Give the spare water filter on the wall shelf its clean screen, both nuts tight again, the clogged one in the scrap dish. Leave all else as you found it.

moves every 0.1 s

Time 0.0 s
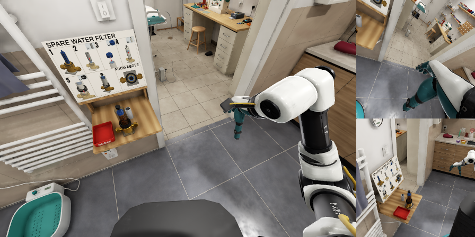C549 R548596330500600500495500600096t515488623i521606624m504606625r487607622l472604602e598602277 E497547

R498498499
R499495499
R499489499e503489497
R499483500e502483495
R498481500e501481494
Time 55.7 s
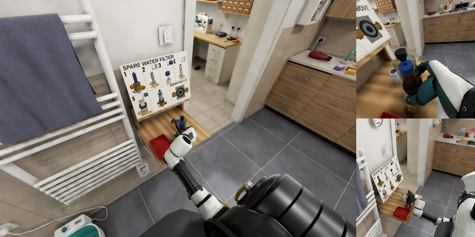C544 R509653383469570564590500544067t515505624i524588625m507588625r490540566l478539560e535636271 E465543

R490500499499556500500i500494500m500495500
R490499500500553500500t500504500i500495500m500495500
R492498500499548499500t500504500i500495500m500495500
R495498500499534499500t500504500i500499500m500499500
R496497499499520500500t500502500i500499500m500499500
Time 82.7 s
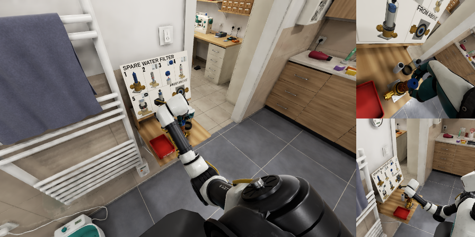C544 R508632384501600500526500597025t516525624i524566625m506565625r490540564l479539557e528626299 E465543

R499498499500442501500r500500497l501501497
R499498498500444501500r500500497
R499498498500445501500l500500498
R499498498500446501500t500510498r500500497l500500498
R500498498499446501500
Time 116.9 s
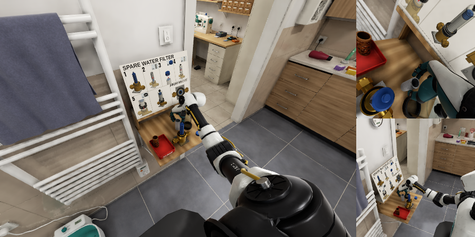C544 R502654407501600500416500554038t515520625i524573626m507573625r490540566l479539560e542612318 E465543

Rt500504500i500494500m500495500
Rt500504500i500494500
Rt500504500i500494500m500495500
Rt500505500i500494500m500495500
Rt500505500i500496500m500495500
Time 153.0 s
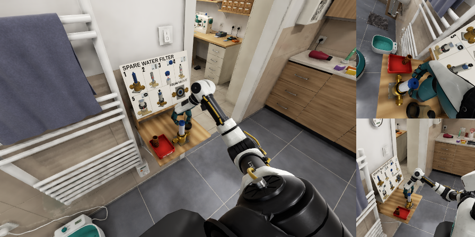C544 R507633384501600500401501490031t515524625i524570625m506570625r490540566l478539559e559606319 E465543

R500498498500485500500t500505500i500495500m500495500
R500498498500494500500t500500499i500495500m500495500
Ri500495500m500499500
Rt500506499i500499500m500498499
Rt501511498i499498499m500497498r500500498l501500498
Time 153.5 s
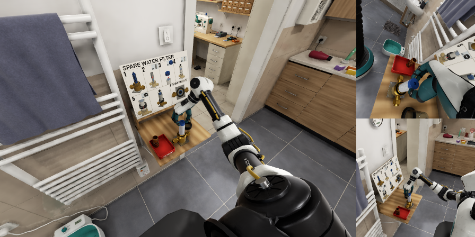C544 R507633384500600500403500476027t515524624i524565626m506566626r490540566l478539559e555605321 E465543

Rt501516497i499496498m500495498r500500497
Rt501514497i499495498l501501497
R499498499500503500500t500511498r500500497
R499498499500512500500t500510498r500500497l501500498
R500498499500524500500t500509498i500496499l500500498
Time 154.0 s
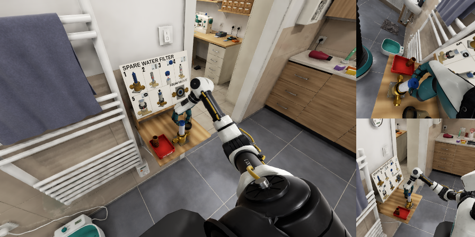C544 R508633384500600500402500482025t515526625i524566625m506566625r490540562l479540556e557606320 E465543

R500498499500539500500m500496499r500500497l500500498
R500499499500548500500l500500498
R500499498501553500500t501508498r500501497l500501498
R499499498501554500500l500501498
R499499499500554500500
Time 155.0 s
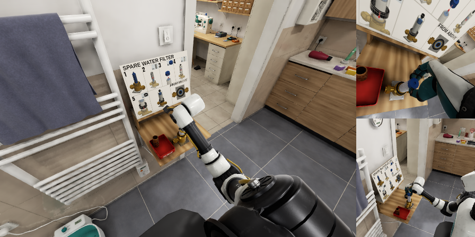C544 R508633384499600500488500599025t515526624i524566625m506567626r490543557l478541552e546625300 E465543

R499499499500508499500
hold
hold
R499498499499503499500
R499498499499508500500t503513497i498494498m500494497r500500501
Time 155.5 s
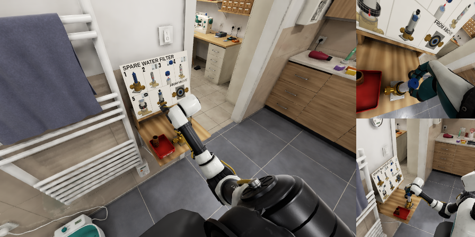C544 R508633384499600500495500600025t515526624i524566625m506566625r490543557l478541552e541626300 E465543

R499498499500513500500t503519495i498491498m500491496
R500498499500517500500r499500500
R499498499500520499500t503520495r500500499l500500499
R499498499500520499500
R499498499500520500500
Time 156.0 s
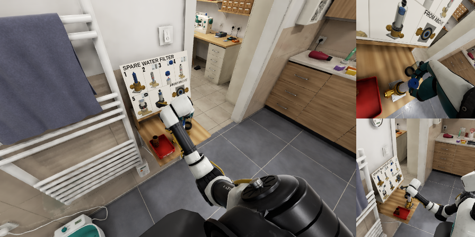C544 R508633384500600499525501597024t515527624i524565625m506566625r490543557l478541551e531627299 E465543

R500498499500520500500
R500498499500520500500
R500498499501517499500
R499498499500512499500
R500498499500506500500
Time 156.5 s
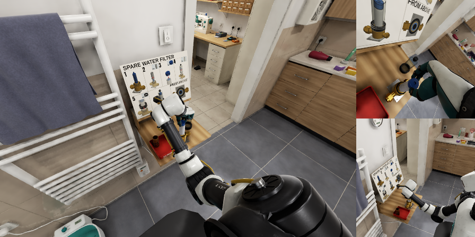C544 R508633384500600500553500585024t514527625i524565625m506566625r490543556l478541551e523625300 E465543

R500498499
R500498499500501500500
hold
hold
R500498499501503500500t505519494m499491497r499501499l500501500
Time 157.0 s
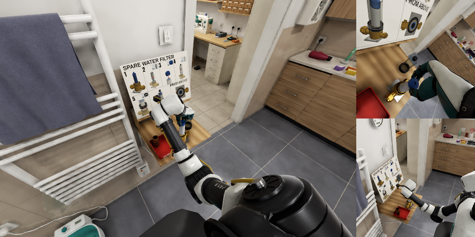C544 R508633384499600499555501584024t514527625i524565625m507566625r490543556l478541551e522625300 E465543

R500498499501506500500
R500498499500511500500
R500498499500515500500
R500498499500518499500
R499498499500518499500
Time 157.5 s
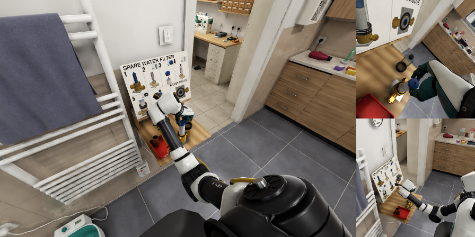C544 R508633384499600500568501574023t515527624i524565625m506566625r489543556l478542551e518623302 E465543

R500498499500517500500
R500498499500515500500
R500498499500510500500
R500498499500506500500
hold
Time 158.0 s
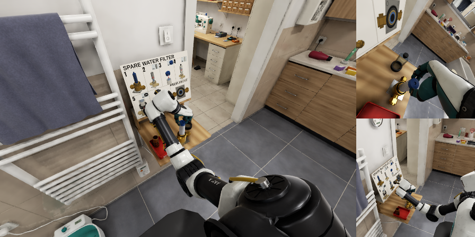C544 R508633384500600500583500555023t513527624i524565625m506566625r489543556l478542551e515621304 E465543

Rt507519494
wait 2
Rt504510498i499496499m500495499
Rt499500500i500499500m500499500
Rt500498500i500502500m500502500
Rt500496500i500504500m500504500
Rt502491500i500511500m500511500r500499502l500499501
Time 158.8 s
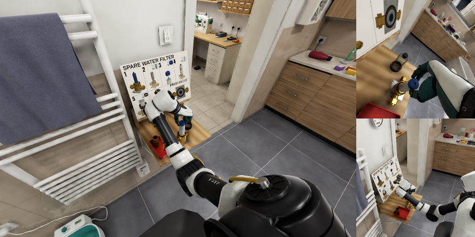C544 R508633384500600500584500554028t512524624i524567625m506568625r489543556l478542551e515620304 E465543

Rt502491500i500510500m500509500r500498506l501498504
Rt502495500r500499504l501499503
Rr501497504l501498505
Rr501498504l500500503
Rr500499505l500500503
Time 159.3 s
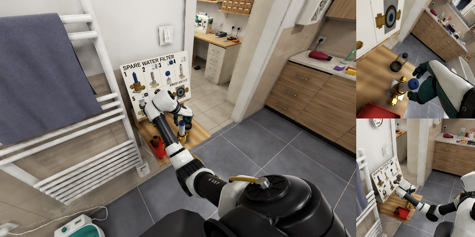C544 R508633384500600500584500554045t515517624i524577625m506577625r490540563l478540557e515620304 E465543

R500496498l500500502
R500492498500499500500
R500487499500496500500r500500501
R501482502500491500500l501500501
R503480506500484500500t500493500i500508500m500508500
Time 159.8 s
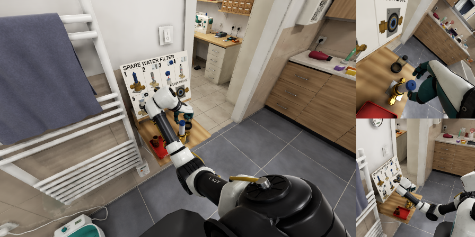C544 R508628385499600500579501561045t515517624i524577625m506577625r490540566l478540559e515620305 E465543

R505480511500476500500
R507484517500470500500l500499501
R510488523501466500500t500497500
R511493526501464500500
R511495528501463500500
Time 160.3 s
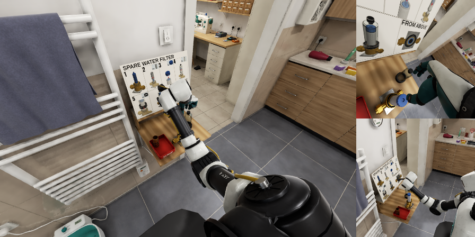C544 R512623394500600500541500591060t515510624i524584625m506585625r490540566l478539560e528619311 E465543

R511498528500462500500
R511501527500463501500
R511505525500463501500
R509509521501463501500
R507513515501465501500
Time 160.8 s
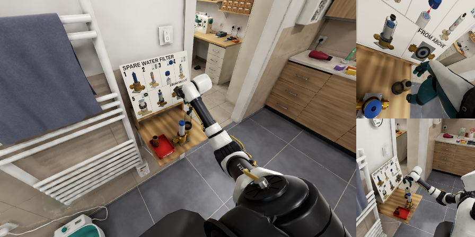C544 R517625408501600499478501598060t515509624i524584625m506585625r490540566l478539560e549611317 E465543

R504515509501470501500
R502514504500477501500
R500510501500485501500
R500505499500492501500
R500501499500496500500
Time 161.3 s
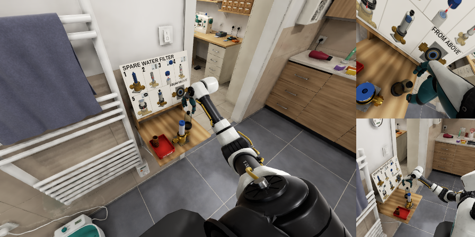C544 R518631410500600499444501583060t515509624i524584625m506585625r490540566l478539560e555608319 E465543

R500500498
hold
hold
hold
R499501499
R498504500501500501500
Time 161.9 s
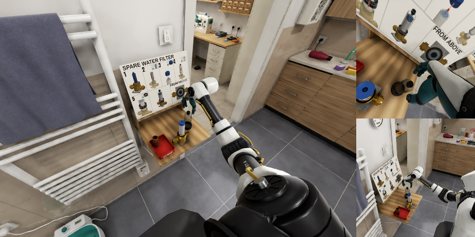C544 R518632411500600499444501583060t515509624i524584625m506585625r490540566l478539560e555608319 E465543

R498510500
R499514499
R500517498
R500518498
R500517499
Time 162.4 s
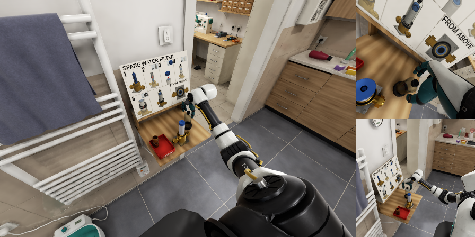C544 R518641411499600500444500583060t515509624i524584625m506585625r490540566l478539560e554610317 E465543

R499515499t500506500i500495500m500495500
R499510499
R500506498i500495500m500495500
Rt500504500i500495500m500495500
Rt500504500i500495500m500495500
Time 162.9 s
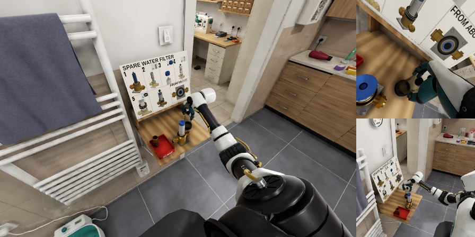C544 R518645411499600500444500583048t515515624i524579625m506579625r490540566l478539560e554612316 E465543

Ri500495500m500495500
Rt500504500i500495500m501495500
Rt500499500i500495500m501495500
R500495499t500501500i500499500m500499500
R500491499t501508499i499498500m500497499r500500499l501500499
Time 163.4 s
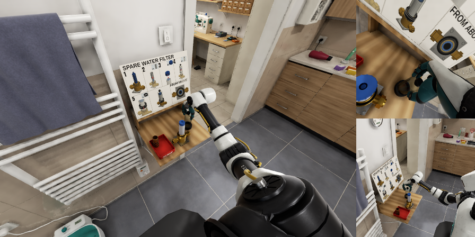C544 R518645411499600500444500583042t515516625i524573626m506574626r490540566l478539560e554611316 E465543

R499482499500499499500t501516497i499496499m499495498r500500497l501500497
R499470498t501519496i499492498m500492497
R500458498500499500500r500500497l501500497
R500448499501498500500t501518496i499490498m500490497r500500497l501501497
R499443498
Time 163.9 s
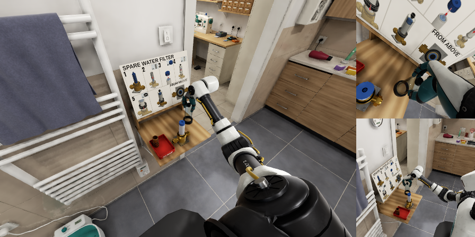C544 R518627411500600501442500581039t515519624i524573625m506574625r490540562l479539555e555607319 E465543

R498441495500498500500r500500497l500500498
R496446488499497500500r500500497l500500498
R492455479499497500500
R488465468500497500500
R484474458500497500500r500501498l500501498
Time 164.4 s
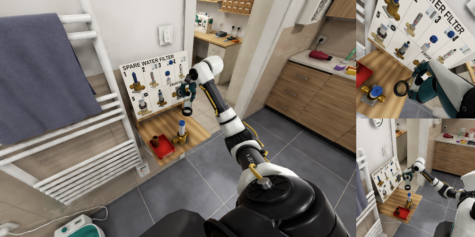C544 R514605401500600501438500579039t515519624i524573625m506574625r490540559l479540553e558601323 E465543

R483484454
R484491456499498500500
R486496465r499501499l500501499
R490498475
R494499486
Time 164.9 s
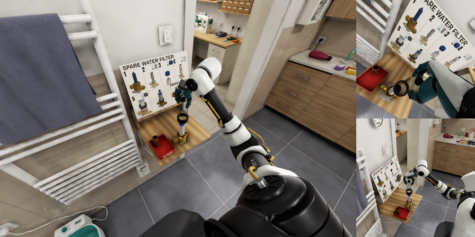C544 R508602385500600500437500577039t515519624i524573625m506574625r490541556l478541551e563604319 E465543

R497498493500499500500r500502499
hold
hold
hold
hold
R499501499
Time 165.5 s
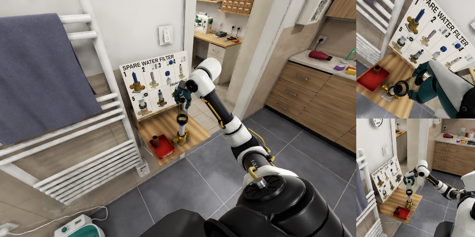C544 R508602384500600500436500577039t515519624i524573625m506574625r490543556l478541551e563604319 E465543

R499504499
R499508498
R498511498500500501500
R498513498
R499515499
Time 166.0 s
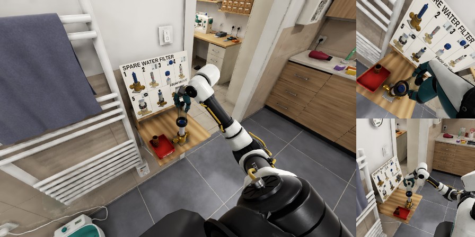C544 R507608384500600500436500577039t515519624i524573625m506574625r490543556l478541551e565606316 E465543

R500518499
R499522499
R499525499
R499526499
R500526499
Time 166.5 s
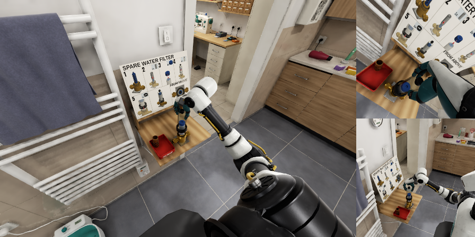C544 R507621384499600500436500577039t515519624i524573625m506574625r490543556l478541551e566611311 E465543

R500523498
R500518499
R500512499
R499509499
R499508499t501513498i499493499m500493498
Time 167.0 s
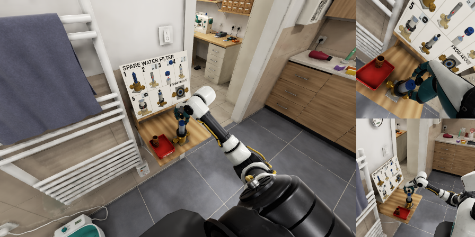C544 R507629384499600500436500577039t515519624i524573625m506574625r490543556l478541551e565615307 E465543

R499507499t500504500i500498500m500497500
R500504499t500499500i500501500m500501500
Rt500497500i500503500m500503500
Rt500496500i500505500m500505500
R499499499t500487500i500515500m500514500r500498504l500500503
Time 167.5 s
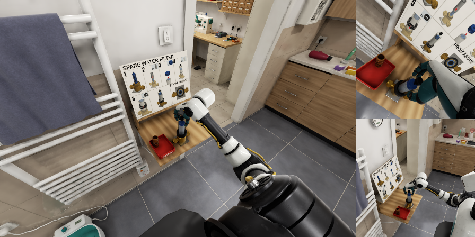C544 R508631384499600500436500577047t515515624i524577626m506578625r490543556l478541551e565615306 E465543

Rt500489500i500512500m500511500r500499504l500499503
Rt500493500i499508500r500498507l501498506
Rl500499504
R500498499499500500500t500497500i500503500m500503500r500500504l500500503
R500499499496499503500r500500502l500500502
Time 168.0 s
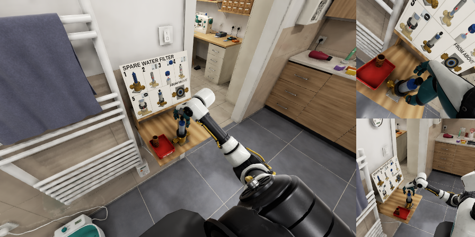C544 R508631384499600499436500577069t515505625i524589626m506589625r490541564l478540557e565615306 E465543

R501500500493498507500i500502500r500500502
R502503502487496514500
R503505503481493520500r500500502l501500501
R504507504476492523500
R504508505475492524500
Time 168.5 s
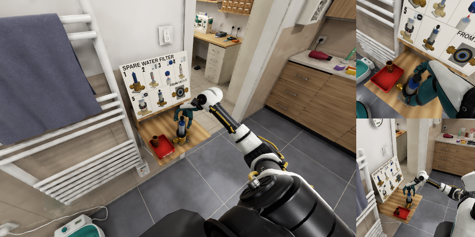C544 R508634384473591469428503569072t515503625i524590626m506590625r490541566l479540559e573606311 E465543

R503512504479493522500l500499501
R501516503483493518500
R500523500489494511500
R499528499493494506500
R500530499496495503500
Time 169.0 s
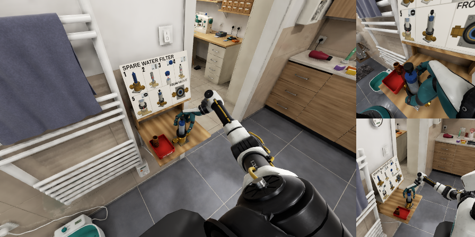C544 R508645385459573445420501560072t515503625i524590626m506590625r490541566l479539560e563605318 E465543

R499527499497495502500t500504500i500496500m500495500
R499521499498496502500
R499513499499497501500t500504500i500496500m500495500
R500506498t500504500i500496500m500495500
Rt500504500i500496500m500495500
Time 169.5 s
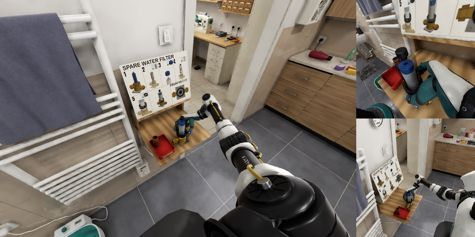C544 R508654385460570441417500556061t515508625i524585626m506583626r490541566l479539560e553604323 E465543

R500498498t500504500i500496500m500495500
Rt500504500i500496500m500495500
Rt500499500i500495500m500499500
Ri500495500
Rt500502500i500499500m500498499
R500497497t500508500i500499500m500496499r500500498l500501499
Rt501512499i500496499m500494498r500500497l501500497
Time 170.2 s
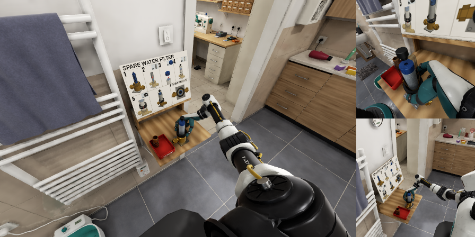C544 R508653385460571441417500556056t515509625i524581626m506580625r490541566l479539560e553604323 E465543

Rt501512499i499494499m500494499
Ri499493499m500492499r500500497l501501497
Rt501511499r500500497l501501497
hold
R501498498500504500500r500500497l500500498
R502498498500510500500
